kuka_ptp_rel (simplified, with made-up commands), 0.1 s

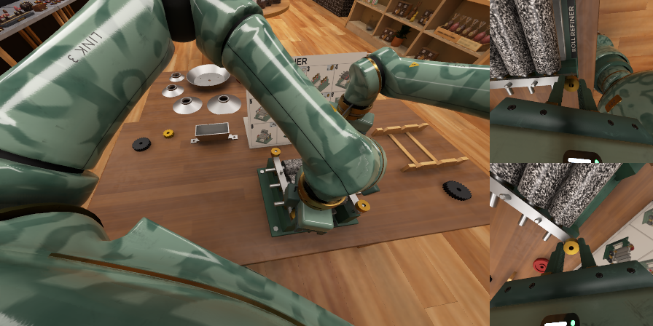R joints 109 15 -110 76 -102 90 -143, 557 -74 945, 0 0 -100, 11 99 0, 27. L joints 120 1 -110 118 122 -76 56, 306 -33 945, 0 1 -100, -97 -24 0, 25. Torso joints 295. Base. Camera 150 29 1319, 53 23 -82, 40 -92 0

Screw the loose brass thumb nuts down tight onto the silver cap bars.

R: PTP_REL {A1 -0.32, A2 -0.02, A3 0.53, A4 -0.02, A5 -0.57, A6 0.45, A7 11.38}
R: GRIP(0.1)
L: PTP_REL {A1 -1.79, A2 0.44, A3 1.40, A4 0.20, A5 -0.62, A6 -2.76, A7 -10.29}
L: GRIP(0.2)
